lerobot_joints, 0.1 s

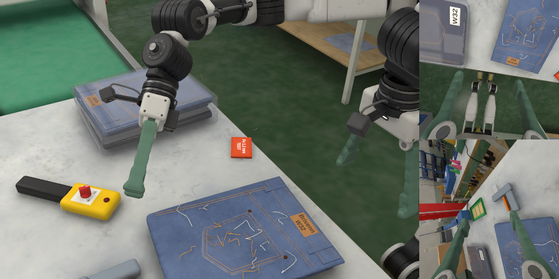R joints 112 35 -71 65 -52 5 140, 853 -210 194, 54 56 -63, -16 -66 -73, 101. L joints 161 0 -116 97 -60 37 -172, 513 9 232, 0 0 -100, 0 -100 0, 124. Torso joints 410. Camera 1006 360 726, -38 -71 -60, -88 47 0
{"right_j1.pos": 112.4, "right_j2.pos": 34.8, "right_j3.pos": -70.8, "right_j4.pos": 64.5, "right_j5.pos": -51.9, "right_j6.pos": 4.6, "right_j7.pos": 139.9, "right_grip.pos": 81, "left_j1.pos": 160.8, "left_j2.pos": 0.3, "left_j3.pos": -115.6, "left_j4.pos": 97.1, "left_j5.pos": -59.8, "left_j6.pos": 36.9, "left_j7.pos": -172.5, "left_grip.pos": 100, "t1.pos": 409.8}

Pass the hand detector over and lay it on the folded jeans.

{"right_j1.pos": 116.0, "right_j2.pos": 31.8, "right_j3.pos": -77.3, "right_j4.pos": 60.8, "right_j5.pos": -52.7, "right_j6.pos": 4.8, "right_j7.pos": 144.2, "right_grip.pos": 81, "left_j1.pos": 160.8, "left_j2.pos": 0.4, "left_j3.pos": -115.5, "left_j4.pos": 97.1, "left_j5.pos": -59.8, "left_j6.pos": 36.9, "left_j7.pos": -172.5, "left_grip.pos": 100, "t1.pos": 409.8}
